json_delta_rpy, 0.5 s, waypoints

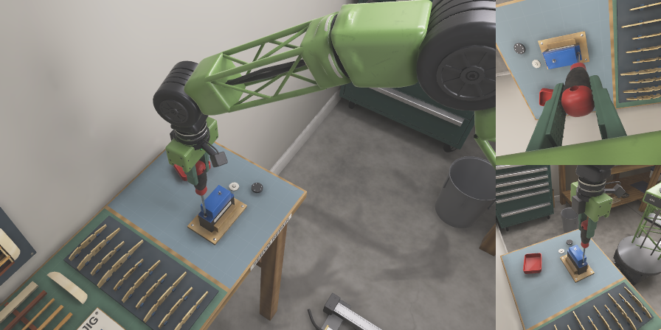R 927 31 1086, -1 0 -100, 16 99 0, 31. Base. Camera 599 541 1886, 24 -57 -79, -93 -37 -1

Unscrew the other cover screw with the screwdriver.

{"arm": {"position": {"x": -0.7, "y": -1.0, "z": 1.6}, "rotation": {"roll": 0.0, "pitch": -0.1, "yaw": -39.3}, "grip": 0.00}, "base": {"forward": -0.1, "left": 0.1, "turn_left": 0.0}}
